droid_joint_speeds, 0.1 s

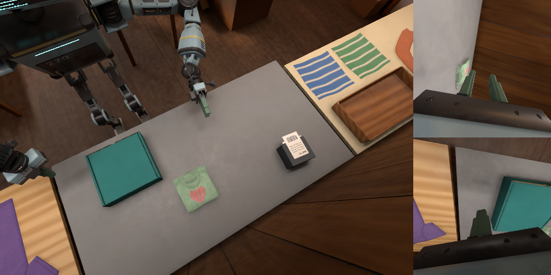R joints 146 40 -118 93 107 -69 27, 582 -230 180, 16 9 -98, -35 94 3, 0. L joints 107 77 -102 106 -38 -26 35, 628 418 143, 98 -15 -15, 15 -1 99, 31. Torso joints 373. Base. Camera 971 198 956, -28 19 -94, 49 87 2

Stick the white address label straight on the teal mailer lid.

[-0.02, -0.03, 0.00, -0.05, 0.01, 0.00, -0.02, 0.99, -0.02, -0.02, 0.01, -0.05, -0.04, 0.02, 0.05, 0.72, 0.000, 0.019, 0.030, 0.00]
